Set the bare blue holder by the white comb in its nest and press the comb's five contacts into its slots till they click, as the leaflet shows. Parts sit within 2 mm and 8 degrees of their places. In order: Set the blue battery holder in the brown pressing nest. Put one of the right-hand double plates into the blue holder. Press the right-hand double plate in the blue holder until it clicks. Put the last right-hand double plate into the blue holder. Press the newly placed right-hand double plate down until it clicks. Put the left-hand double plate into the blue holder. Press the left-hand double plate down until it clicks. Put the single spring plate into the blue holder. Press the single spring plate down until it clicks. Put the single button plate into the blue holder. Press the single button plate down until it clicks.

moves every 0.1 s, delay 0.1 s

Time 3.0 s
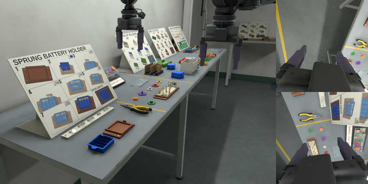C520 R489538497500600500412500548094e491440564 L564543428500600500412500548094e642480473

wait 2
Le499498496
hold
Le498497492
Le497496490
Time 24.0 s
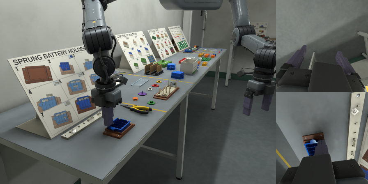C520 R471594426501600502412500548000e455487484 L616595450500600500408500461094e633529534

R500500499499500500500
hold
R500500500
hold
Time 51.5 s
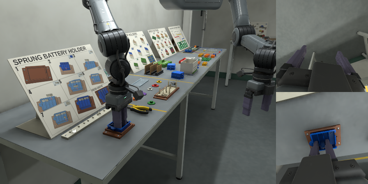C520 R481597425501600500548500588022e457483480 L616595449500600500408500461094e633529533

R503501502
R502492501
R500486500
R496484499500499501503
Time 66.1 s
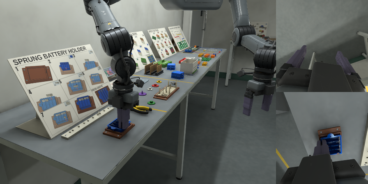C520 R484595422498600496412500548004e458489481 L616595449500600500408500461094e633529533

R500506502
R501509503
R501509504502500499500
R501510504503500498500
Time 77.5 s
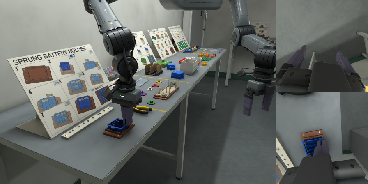C520 R488595428502600504588500452003e457487481 L616595449500600500408500461094e633529533

hold
R501506502
R501509503
R501510503498500501500
R502510504497500502500
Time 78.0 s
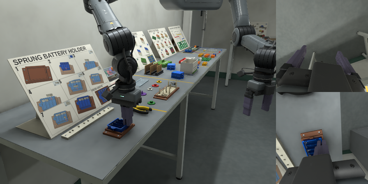C520 R488595428503600504588499452003e457487481 L616595449500600500408500461094e633529533

hold
hold
hold
R501504503
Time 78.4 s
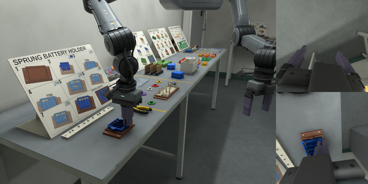C520 R488595428501600501588500452003e457487481 L616595449500600500408500461094e633529533

R500500502499500501510
R500499501500500500509
R500499500
R500499500500500500500
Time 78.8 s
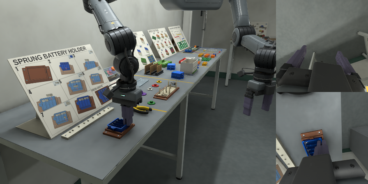C520 R488595428501600501588500452005e457486481 L616595449500600500408500461094e633529533

R500500500
hold
hold
R500498500
R500496500
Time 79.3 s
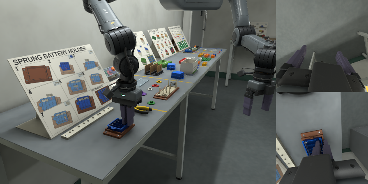C520 R488595428501600501588500452012e457486481 L616595449500600500408500461094e633529533

R500492500
R500488500499500500540
R494482502499500501540
R489476505500500501540
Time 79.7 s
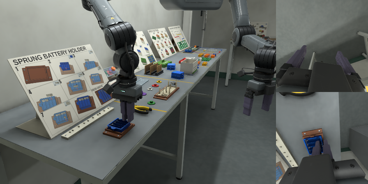C520 R488590428500600500588500452012e455484482 L616595449500600500408500461094e633529533

R487474506500500500540
R488476506500500500538
R491482504
R495489502
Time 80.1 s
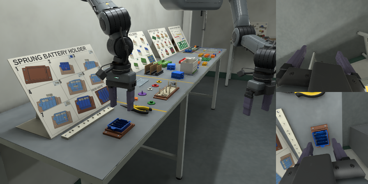C520 R482579431499600500588500452067e450475485 L616595449500600500408500461094e633529533

R498495501
hold
hold
hold
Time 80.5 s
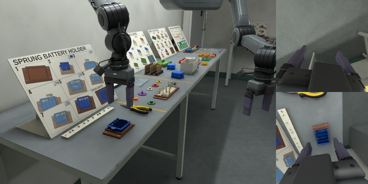C520 R481577431500600500588500452070e449473486 L616595449500600500408500461094e633529533

hold
hold
hold
hold
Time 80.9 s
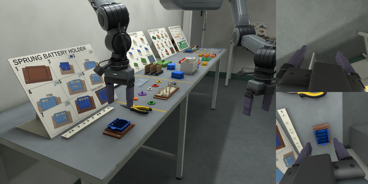C520 R481577431500600500588500452070e449473486 L616595449500600500408500461094e633529533

hold
hold
hold
hold
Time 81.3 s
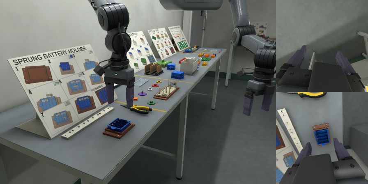C520 R481577431500600500588500452070e449473486 L616595449500600500408500461094e633529533

done
